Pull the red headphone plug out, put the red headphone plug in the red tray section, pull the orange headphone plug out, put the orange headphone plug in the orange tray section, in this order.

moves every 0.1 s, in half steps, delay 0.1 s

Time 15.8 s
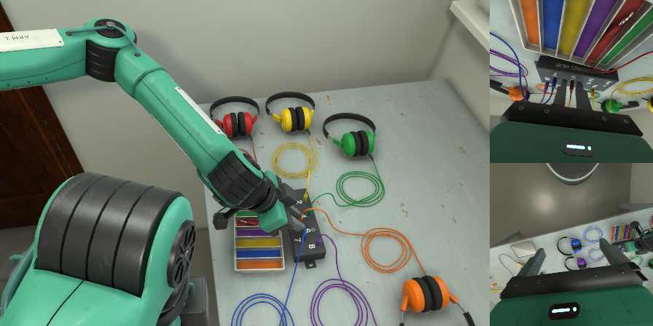C551 R476607277500600500492500600110e447564189 L523678355558581509485500599019e428615416

hold
L497498500502500499482
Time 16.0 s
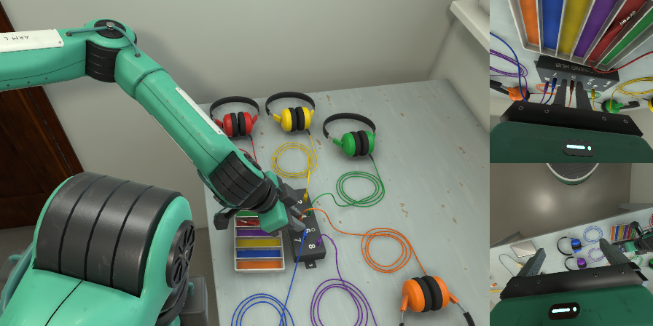C551 R476607277500600500492500600110e447564189 L524678355558581509485500599019e428615415

hold
L497498500500500500500
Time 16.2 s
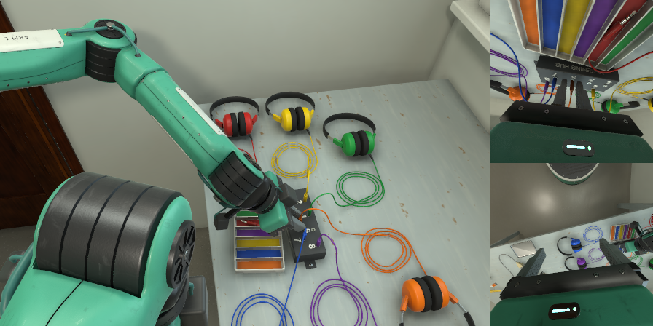C551 R476607277500600500492500600110e447564189 L524678355558581509485500599013e428615415

hold
hold
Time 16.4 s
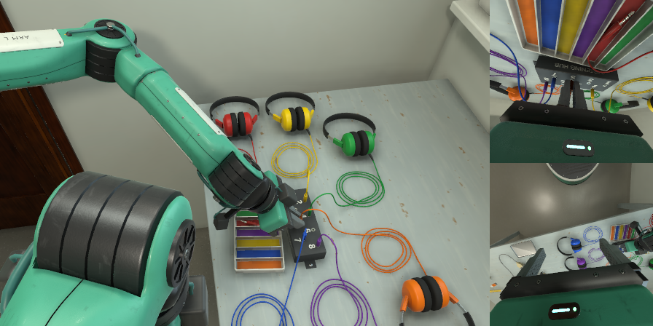C551 R476607277500600500492500600110e447564189 L524678355558581509485500599007e428615415

hold
L498494497
L498490497
L498478497
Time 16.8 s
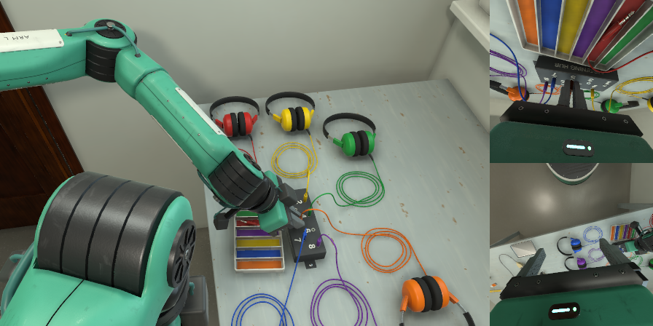C551 R477607277499600500492500600110e447564189 L524678355558581509485500599007e428615415

L498466497
L498454497498500501500
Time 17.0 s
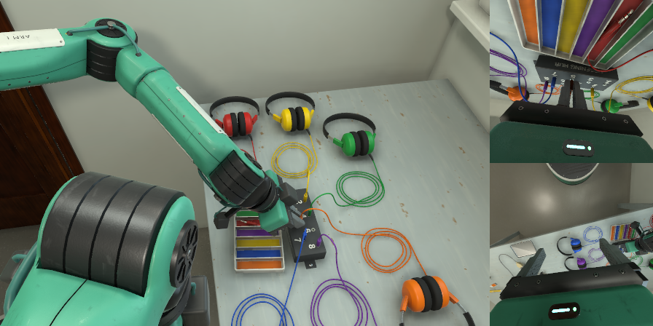C551 R477607277499600500492500600110e447564189 L524677355557582509485499599007e429615415

L495458496498500504500
L492474496499502518500
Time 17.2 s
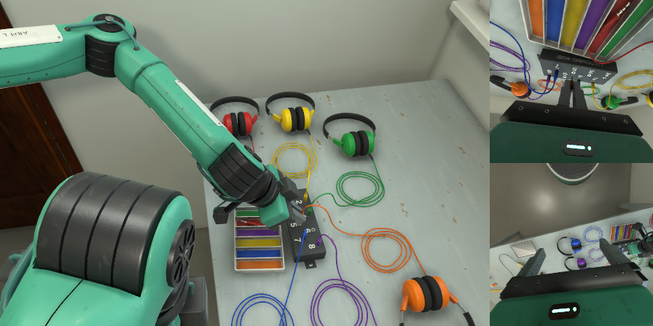C551 R476607277500600500492500600110e447564189 L523672355557582509485500599007e429613416

L488488491497504530500
L480492483495504536500
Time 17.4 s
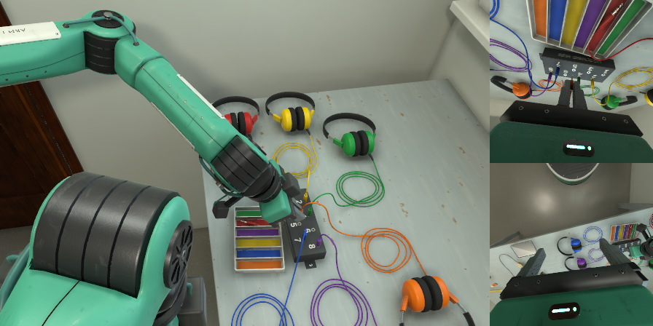C551 R476607277500600500492500600110e447564189 L523670354551586508486500599007e430611416

L467496477495504539500
L458496471495504539500
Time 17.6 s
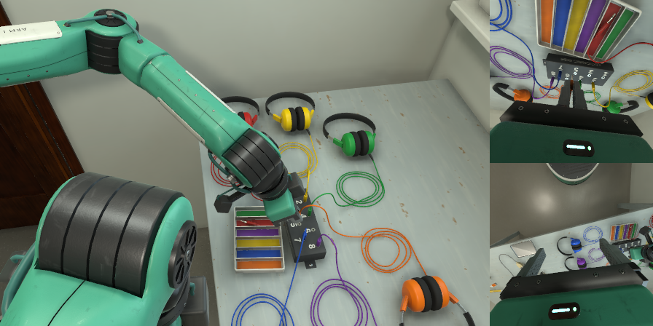C551 R477607277499600500492500600110e447564189 L520670352539592505487500599007e432609414

L454498469496504541500
L453500468496506541500
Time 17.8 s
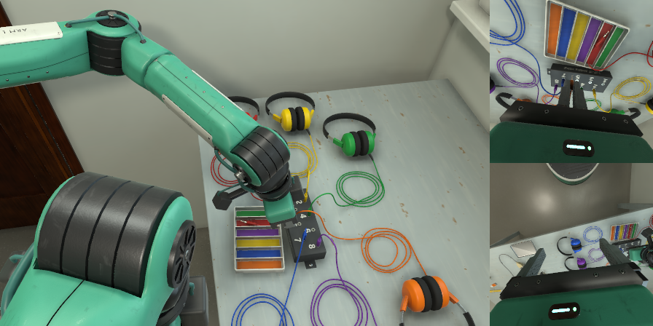C551 R476607277500600500492500600110e447564190 L516670349525597503489500599007e434608411

L455500467496506541500
L455498467497504540500
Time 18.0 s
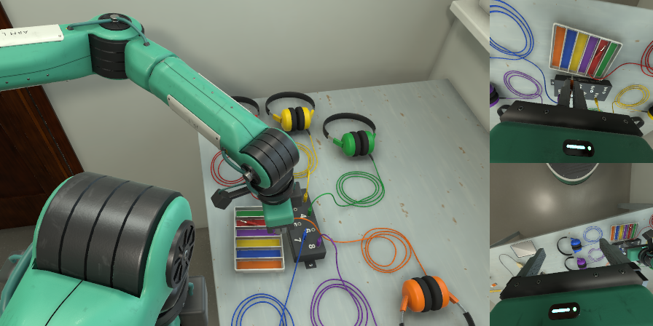C551 R476607277500600500492500600110e447564189 L510670345507600500492500600007e437607406

L456498468497504540500
L455502471497504540500
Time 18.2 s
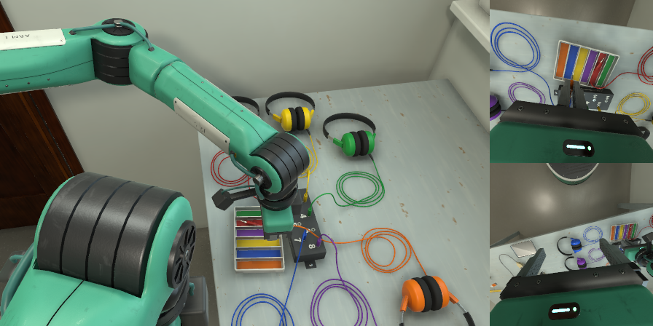C551 R476607277500600500492500600110e447564189 L507670342496600500493500600007e438607404

L458506471499504541500
L463510475499504541500
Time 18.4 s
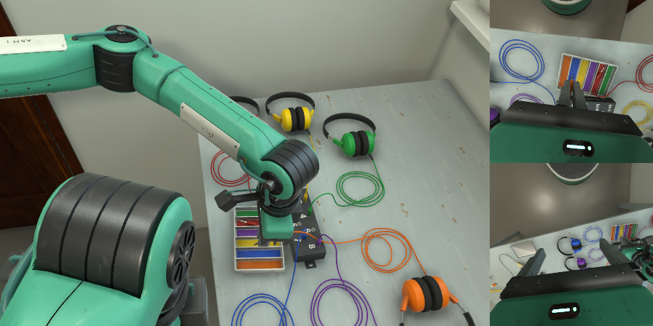C551 R476607277500600500492500600110e447564189 L503670339482598499494500600007e440608399

L469512479499506538500
L476514485499504536500
